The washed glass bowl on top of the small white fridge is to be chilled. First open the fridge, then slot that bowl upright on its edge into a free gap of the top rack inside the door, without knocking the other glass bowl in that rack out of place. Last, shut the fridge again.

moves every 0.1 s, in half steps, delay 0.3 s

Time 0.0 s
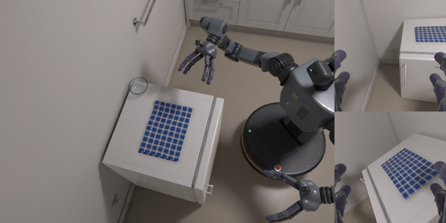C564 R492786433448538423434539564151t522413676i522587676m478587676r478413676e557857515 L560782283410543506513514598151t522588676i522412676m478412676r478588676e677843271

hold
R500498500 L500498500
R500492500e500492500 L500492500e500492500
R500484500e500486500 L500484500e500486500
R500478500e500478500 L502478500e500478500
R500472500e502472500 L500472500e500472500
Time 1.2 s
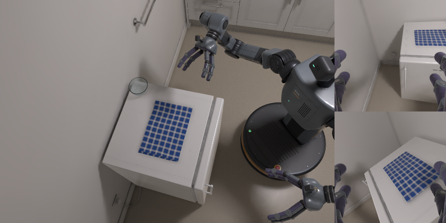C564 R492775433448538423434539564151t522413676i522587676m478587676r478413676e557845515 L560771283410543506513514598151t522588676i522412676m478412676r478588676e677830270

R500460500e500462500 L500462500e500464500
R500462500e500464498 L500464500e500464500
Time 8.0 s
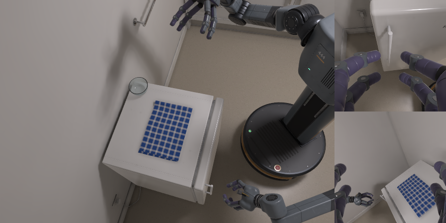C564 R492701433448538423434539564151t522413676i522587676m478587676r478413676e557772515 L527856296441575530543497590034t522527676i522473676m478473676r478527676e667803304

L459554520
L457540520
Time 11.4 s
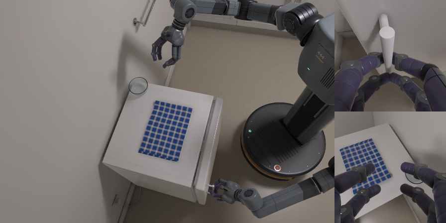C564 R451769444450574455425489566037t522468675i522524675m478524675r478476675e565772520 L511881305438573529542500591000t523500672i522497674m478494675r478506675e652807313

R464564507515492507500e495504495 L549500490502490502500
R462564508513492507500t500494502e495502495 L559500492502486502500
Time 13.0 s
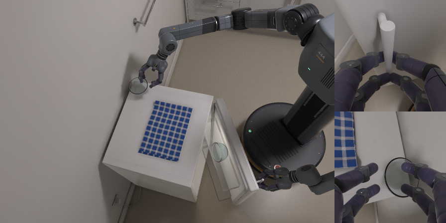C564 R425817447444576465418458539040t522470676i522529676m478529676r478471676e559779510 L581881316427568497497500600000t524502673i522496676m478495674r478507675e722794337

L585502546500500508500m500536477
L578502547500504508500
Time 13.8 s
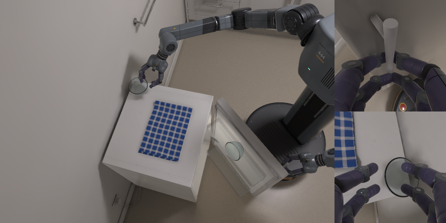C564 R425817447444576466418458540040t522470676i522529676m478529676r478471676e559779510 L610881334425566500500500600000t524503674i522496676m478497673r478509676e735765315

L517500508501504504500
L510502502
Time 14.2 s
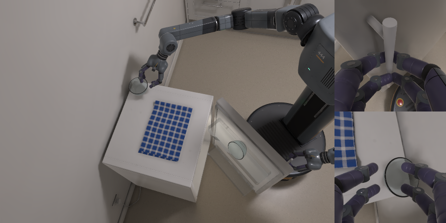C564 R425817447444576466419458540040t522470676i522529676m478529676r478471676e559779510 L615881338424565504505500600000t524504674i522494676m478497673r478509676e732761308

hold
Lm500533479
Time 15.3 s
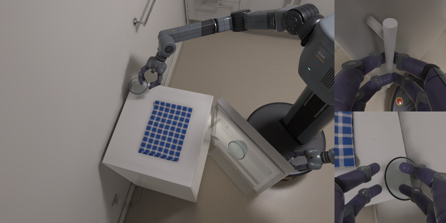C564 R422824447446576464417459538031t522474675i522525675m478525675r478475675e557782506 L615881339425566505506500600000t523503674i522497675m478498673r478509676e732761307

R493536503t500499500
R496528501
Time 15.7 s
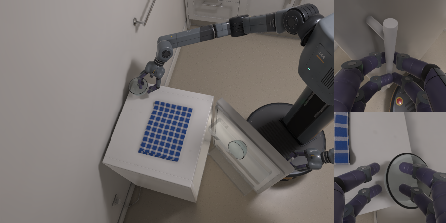C564 R419834447446576463417459537033t522473676i522526676m478526676r478474676e556785502 L615881338425566505506500600000t523503674i522497675m478498673r478509677e732761307

hold
R502498498
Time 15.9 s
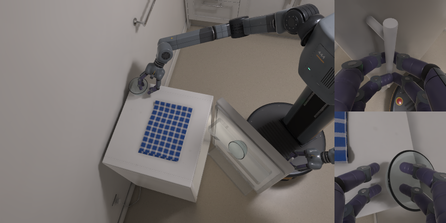C564 R418837447446576463417459537034t522473676i522526676m478526676r478474676e556785501 L615881338425566505506500600000t523503674i522497675m478498672r478509677e732761307

hold
hold
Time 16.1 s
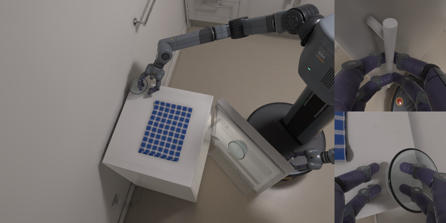C564 R418838447446576463417459537034t522473676i522526676m478526676r478474676e556785501 L615881339425565505506500600000t523504674i522497675m478498672r478510677e732761307

R500500500
Rt500505500i500495500m500495500r500505500
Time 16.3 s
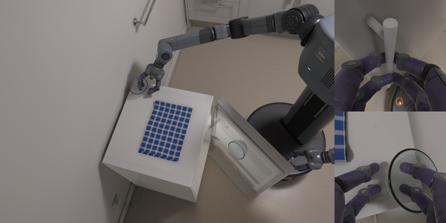C564 R418838447446576463417459537034t522473676i522526676m478526676r478474676e556785501 L615881339424565505506500600000t523504674i522497675m478498672r478510677e732761307

hold
Rt500505500i500495500m500495500
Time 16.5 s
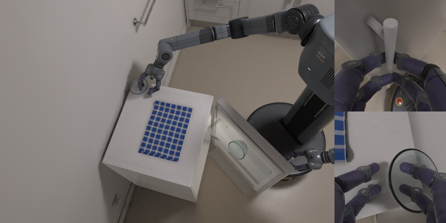C564 R418838447446576463417459537034t522473676i522526676m478526676r478474676e556785501 L615881339424565505506500600000t523504674i522497675m478498672r478509677e732761307

Rt500505500i500495500m500495500r500505500
Rt500505500i500495500m500495500r500505500
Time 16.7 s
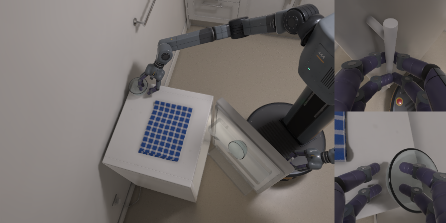C564 R418838447446576463417459537027t522477676i522523676m478523676r478477676e556785501 L615881339424565505506500600000t523504675i522496675m478498672r478510677e732760307

Rt500505500i500495500m500495500
Rt500505500i500495500m500495500r500505500
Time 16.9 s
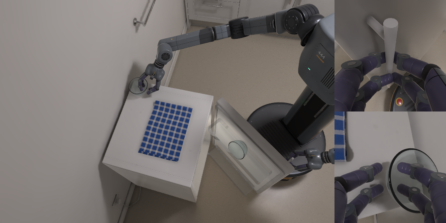C564 R418838447446576463417459537022t522479676i522521676m478521676r478479676e556785500 L615881339424565505506500600000t523504675i522496675m478498672r478510677e732760307

Rt500505500i500495500m500495500r500505500
Rt500505500i500495500m500495500r500505500
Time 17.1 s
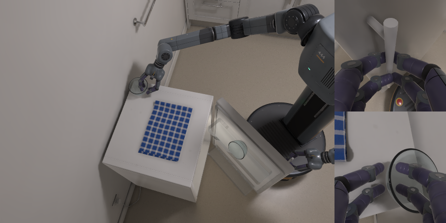C564 R418838447446576463417459537016t522483676i522518676m478518676r478482676e556785500 L615881338424565505506500600000t523504675i522496675m478498672r478510677e732760307

Rt500505500i500495500m500495500r500505500
Rt500505500i500494500m500494500r500501500
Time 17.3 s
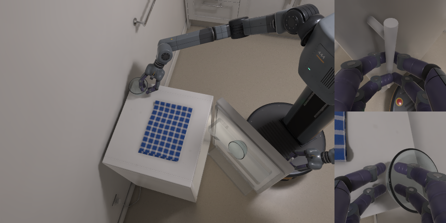C564 R418838447446576463417459537010t522486676i522515676m478515676r478484676e556785500 L615881338424565505506500600000t522505675i522496675m478498672r478510677e732760307

Rt500505500i500499500m500494500r500499500
R504484499t500505498i500492497m500493497r500508497
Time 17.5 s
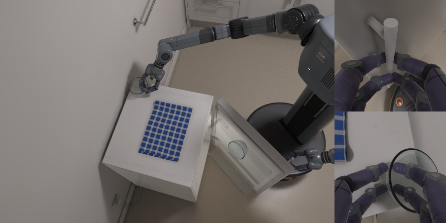C564 R418838447446576463417459537004t522489676i522513676m478512676r478486676e556785501 L615881338424565505506500600000t522504674i522497675m478498672r478510677e732760307

R512458500t500514493i500478489m500481490r500522490
R524436501t500519489i500469483m500475485r500530485
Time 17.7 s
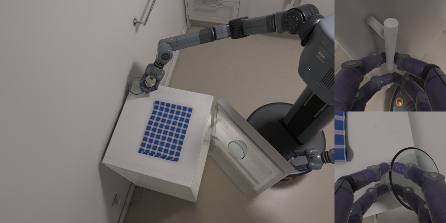C564 R418838447446576463417459537002t522491677i522512677m478509677r478486676e556785501 L615881339424565505506500600000t522505675i522496675m478498672r478510677e732760307

R542428503t500519489i500468481m500474484r500530484e526484544
R543444501t500521488i500466480m500470482r500531483
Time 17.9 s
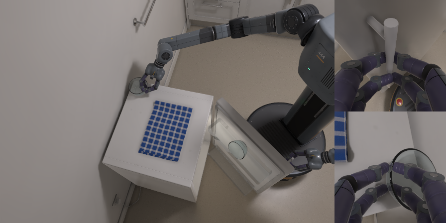C564 R419834447446576463417459537000t522492676i522511677m478507676r478488676e556784503 L615881338424565505506500600000t522505675i522496675m478498672r478510677e732760306

R523472499t500523486i500463477m500467479r500534480
Rt500524486i500462476m500466478r500536479
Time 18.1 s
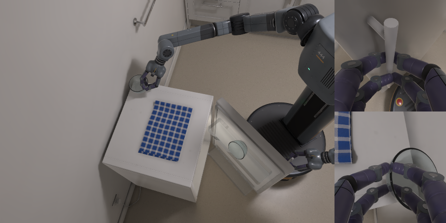C564 R423827448446576463417458537000t522493675i522510676m478507675r478490675e559782508 L615881338424565505506500600000t522505675i522496675m478498672r478510677e732760306

hold
R500500500t499524486
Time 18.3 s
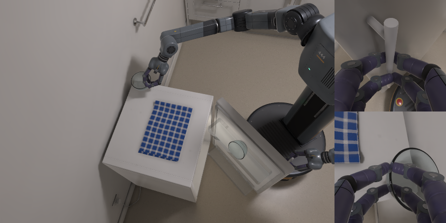C564 R426823448446576463417458537000t523493675i522510676m478507675r478490675e561781510 L615881339424565505506500600000t522505675i522496675m478498672r478510677e732761306

R512494492498498498500
R531486480493496493500
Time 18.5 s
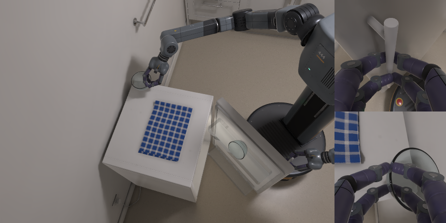C564 R426824447446576463417459537000t523493675i522510675m478507675r478490675e560781510 L615881338424565505506500600000t522505675i522496675m478498672r478509677e732760306

R551478461488496487500
R566474446485494483500e513506507
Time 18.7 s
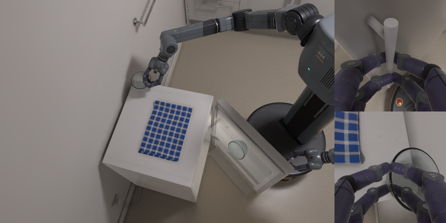C564 R428823446448576462416461536000t522493675i522510675m478507675r478490675e561781510 L615881338424565505506500600000t522505675i522496675m478498672r478510677e732760306

R576472436484490478500e510508500
R578474430484488476500e505508497
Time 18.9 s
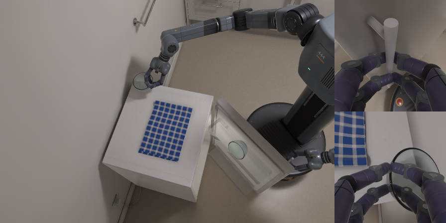C564 R432821443451577458414465537000t522493675i522510675m478507675r478490675e562781511 L615881338424565505506500600000t522505675i522496675m478498672r478509677e732760306

R578478428486486477500e501508494
R578484428486486477500e500512490
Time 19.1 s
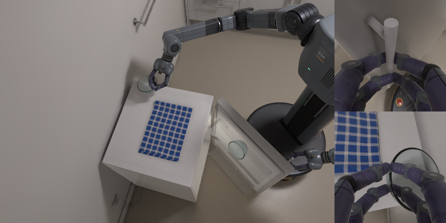C564 R441818436459578452410474536000t522493675i522510675m478507675r478490675e563782512 L615881338424565505506500600000t522505675i522495675m478498672r478509677e732760306

R576484426486486477500e499512485
R577486424488484477500e495514483
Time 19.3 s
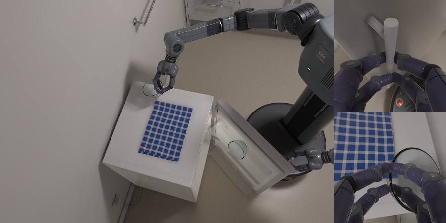C564 R452815426470578445406486532000t522493675i522510675m478507675r478490675e564783511 L615881338424565505506500600000t522505675i522495675m478498672r478509677e732760306

R577488424490484480500e494514480
R575490423492484480500e493516476
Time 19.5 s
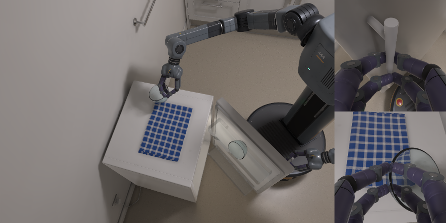C564 R458814420477578441404493529000t522493675i522510675m478507675r478490675e564784510 L615881338424565505506500600000t522505675i522496675m478498672r478509677e732760306

R575492423494482480500e488514471
R575496421496482481500e486516469
